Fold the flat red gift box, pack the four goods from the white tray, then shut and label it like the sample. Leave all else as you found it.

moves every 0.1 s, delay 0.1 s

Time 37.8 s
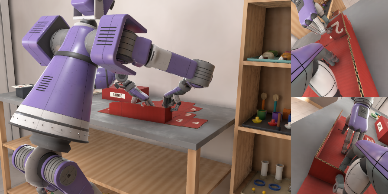C513 R532600608493599487416501554000t518535606i519551608m506545563r490543555e556541533 L496607627504600501403504525096t514513622i521394624m505395626r487393622e399561622

R502499502500501500500t500494500i499508500m500500502r500499502 Lm498502501
R508495510503507500500t500490501i498514500m500499505r500499505
R516491519506513500500t499487502i498518500m500500506r500499505 L498514499
R522492522507515501500t498484504i498519500m500500506r500499505 L499504500m498501501
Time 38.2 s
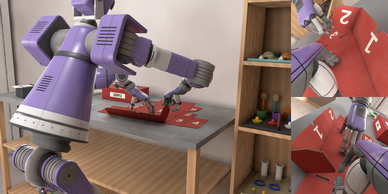C513 R534599610493599490418500558008t517529606i519559607m506545565r490542557e557540532 L496607627504600501403504525096t514513622i521394624m505395625r487393622e399561622

R528494523507515501500t498490501i498513500m500500506r500499505 L501493503498498500500t505496501
R534499523508515501500t498496499m500499505r500499505 L502492508499492499500
R539504523508515501500t499501498r500499504e496503508 L501496512500486499500t499502501m500499500
R541509522508515501500t501501498e494504512 L500501514500484499500t497503501m501498499
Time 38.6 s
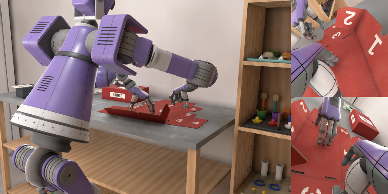C513 R546597621490599503434491574031t515515608i516577607m506544573r490541564e556541532 L496605629504600500402504520096t519509622i521394624m503396626r487393622e399561623

R541511523508515500500t501501499 L500502515500484499500
R535523520505514499500 L500502515500483500500t498501500
R526532516502512499500 L500504513500484500500
R514525509500508499500 L500511508500490500500
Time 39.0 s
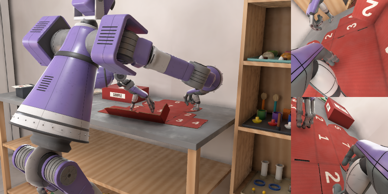C513 R562602632490598515452483586029t516517607i516577607m506543574r490540566e552544540 L496606635504600500400504496096t516512623i521394624m504394625r487393622e397562622

R504510503 L500518503
R501502500 L500515499
Lt499497501
L497514499t500495502
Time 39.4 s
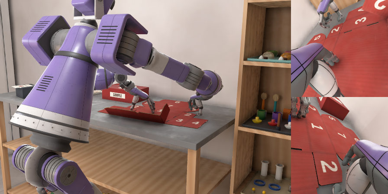C513 R566608634492598516458483589029t516517607i516577607m506543574r490540566e548546545 L497608637504600501401505486096t515516622i521394624m504394625r487393622e398564621

hold
R500502501 Lt500494502m501499501
R500507500 Lt500493502
R499512501
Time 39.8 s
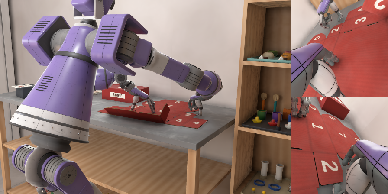C513 R566608634492599515458483589029t516517607i516577607m506543574r490540566e548546545 L497608637504600501401505486096t515516622i521394624m504394625r487393622e398564621

R496509503 Lt500492503
R495503504 Lt500491503
R495503503
R495503503500500500500 L499514498t500490503
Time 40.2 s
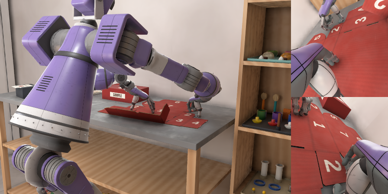C513 R564611634493599515458483589029t515517607i516577607m506543574r490540566e547547546 L497608637504600501401504486096t515515622i521394624m504394625r487393622e398564621

R495502504
R495502504t502500500 Lt500489503
R495500504500500500500t503500500 Lm501498501
R495497504499500499500 Lt501488504
